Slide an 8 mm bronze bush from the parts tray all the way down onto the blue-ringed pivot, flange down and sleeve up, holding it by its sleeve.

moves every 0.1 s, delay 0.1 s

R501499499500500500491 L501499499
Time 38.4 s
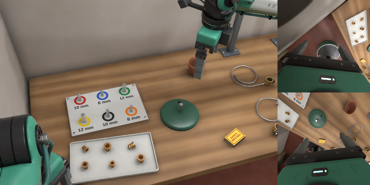C548 R549647407501600500549500587110e631625436 L462641303501600500549500587110e488608216

R493501496501500501500e493497499
R480504491501501502485e484487498
R466507485502502504500e475481496
R456509481503503506488e466486492
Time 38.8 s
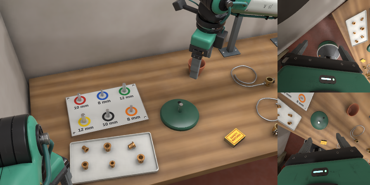C548 R543649404499600500549500587086e628622436 L463641303501600500549500587110e488608216

R451512478504503507500e460497488
R450514478504503507487e457502485
R449515478504503507500e456506482
R449515478505503508487
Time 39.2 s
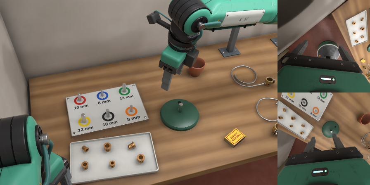C548 R525654397492599505553500585061e613619431 L462641303501600500549500587110e488608216

R449517477505503509500
R450518478505504509487
R451518479505504509500
R452519479506504509493
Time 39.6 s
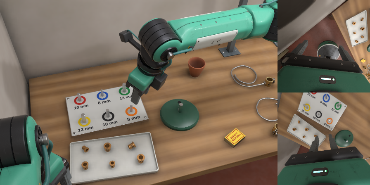C548 R504661388482597513557500582035e596622423 L462641303501600500549500587110e488608216

R452522479506504509500
R452523480506504509500
R453525480507504509500
R455527481507504509500
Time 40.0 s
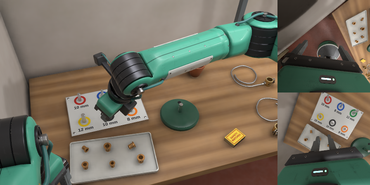C548 R481671379471593524562500578028e581625411 L462641303501600500549500587110e488608216

R462528483507504509500
R469529486507504509500
R479526490506504508500
R488521495504503506500
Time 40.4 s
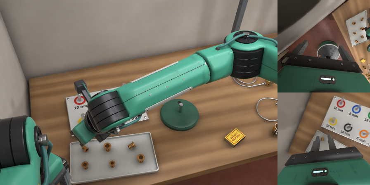C548 R465683373462586535567499574028e570630398 L462641303501600500549500587110e488608216

R496514498502502504500
hold
hold
R501499501
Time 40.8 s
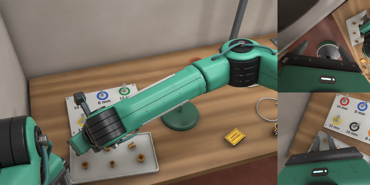C548 R463688372459583538569500573028e568633394 L462641303501600500549500587110e488608216

R501499501500500500491
R501505501
R501515501500499500500
R501520501
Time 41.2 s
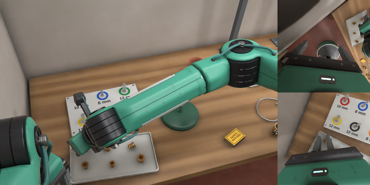C548 R463690372459583538569500573019e568634394 L462641302501600500549500587110e488608216

R501517501
R501510501
hold
hold
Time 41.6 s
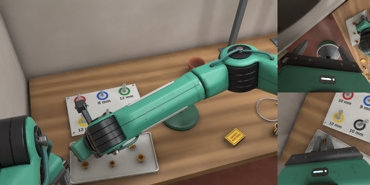C548 R463697372459583538568500573019e568637393 L462641303501600500549500587110e488608216

R502499500500500500481
hold
hold
hold
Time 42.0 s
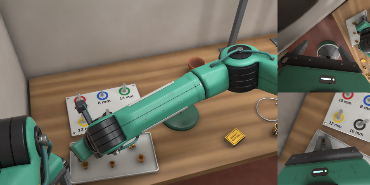C548 R463697372459583538568500573011e568637393 L462641303501600500549500587110e488608216

hold
R504491500500499501500e501501502
R508481500500498501500e504496508
R520474501500497500500e511492519
R533472501500496500500
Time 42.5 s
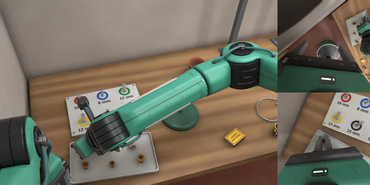C548 R465692372458583537567500575011e569636395 L462641303501600500549500587110e488608216

R544476502500495500500
R550483502500495500500
R552490502500496499500
R553494501500496499500
